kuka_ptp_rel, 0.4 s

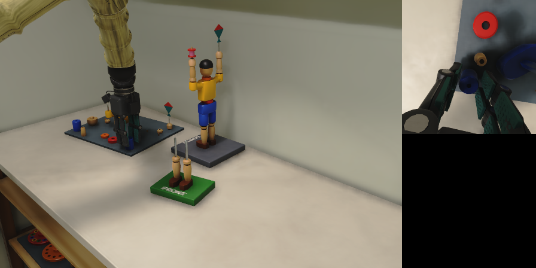R joints 125 26 27 97 -53 -47 -40, 783 -226 48, -1 0 -100, 98 -21 -1, 35. Torso joints 580. Base. Camera -172 -1106 598, 78 49 -39, 52 -85 -3

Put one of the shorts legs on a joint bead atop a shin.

PTP_REL {A1 -0.11, A2 -0.09, A3 -0.02, A4 -0.06, A5 0.01, A6 0.10, A7 0.03}
